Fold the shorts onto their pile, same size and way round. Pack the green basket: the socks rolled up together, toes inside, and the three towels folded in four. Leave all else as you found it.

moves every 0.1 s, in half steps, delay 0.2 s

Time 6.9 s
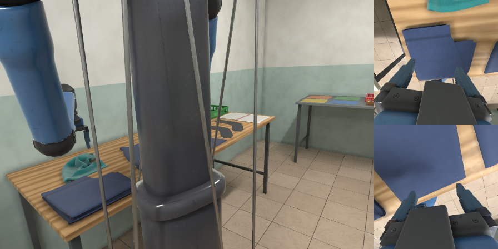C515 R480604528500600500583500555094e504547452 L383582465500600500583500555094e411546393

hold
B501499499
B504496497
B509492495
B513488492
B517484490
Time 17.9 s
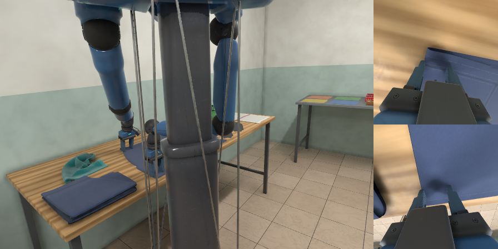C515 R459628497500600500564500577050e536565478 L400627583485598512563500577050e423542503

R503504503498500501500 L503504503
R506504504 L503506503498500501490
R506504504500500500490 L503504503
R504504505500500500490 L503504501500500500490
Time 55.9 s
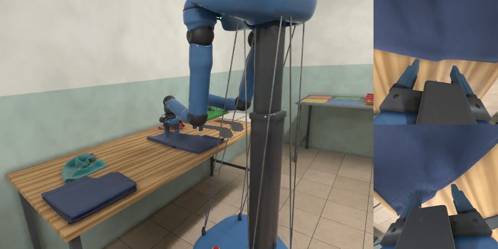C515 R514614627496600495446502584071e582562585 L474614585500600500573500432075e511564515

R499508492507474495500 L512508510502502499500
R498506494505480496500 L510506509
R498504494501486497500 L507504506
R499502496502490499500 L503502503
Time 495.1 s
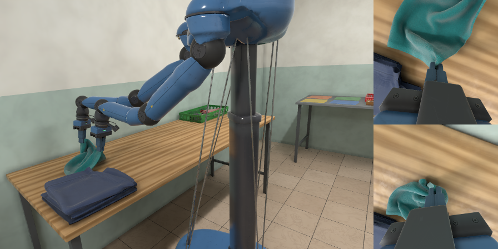C515 R343602558485599493519510598004e432540554 L383602523480598500551510586006e461547478

R500460500e500460500 L500460500e500458500
R502458499e500460500 L502460499e500458500
R502458499e500458500 L502458499e500458500
R502462499e500456500 L502460499e500456500
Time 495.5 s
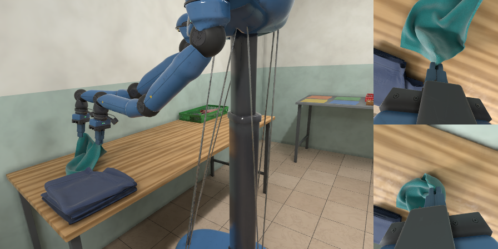C515 R343593558484599493519510598004e432531554 L383593523480598500551510586006e461537478

R500468500e498456501 L500470500e498456501
R500478500e498470501 L500480500e498470501
hold
hold
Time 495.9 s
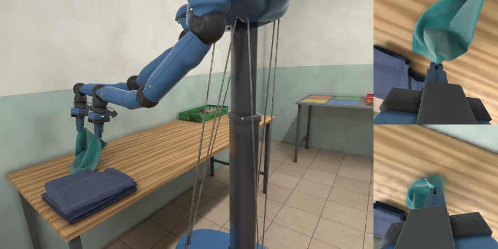C515 R343585558485599493519510598004e432522554 L383586523480598500551510586006e461529478

hold
hold
hold
hold
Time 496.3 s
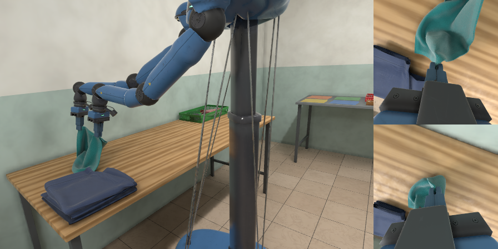C515 R343585558485599493519510598004e432522554 L383585523480598500551510586006e461529478

hold
hold
hold
hold
hold
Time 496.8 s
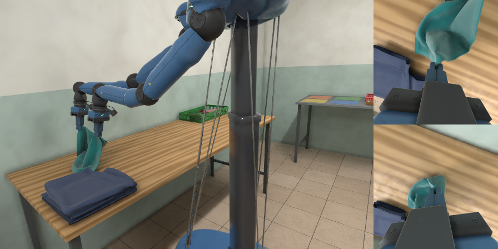C515 R343584558485599493519510598004e432522554 L383585523480598500551510586006e461529478

hold
B499498498
B495494492
B491489483
B486483474
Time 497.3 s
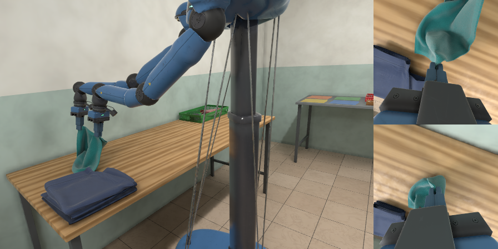C515 R344584560485599493519510598004e433522556 L383585524480598500551510585006e462529480

B481478466
B476473460
B473470454
B471467449
